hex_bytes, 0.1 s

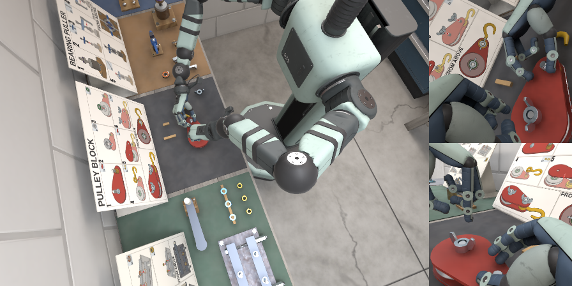R -85 922 375, 52 62 -59, -63 -19 -75, 20, tips 14 23 104, 20 56 105, 5 56 105, -8 34 55. L -47 884 302, 0 100 1, 98 0 -17, 8, tips 16 -30 92, 14 -60 108, 4 -41 84, -8 -34 56. Base. Camera 957, 1 95 30, 100 -1 0

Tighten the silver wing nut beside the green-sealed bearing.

8008008008008008009B880080080080080080080080080080080080080080080080080080002A7FA8167FB81A80C7FF7F47CF806800800800800800800
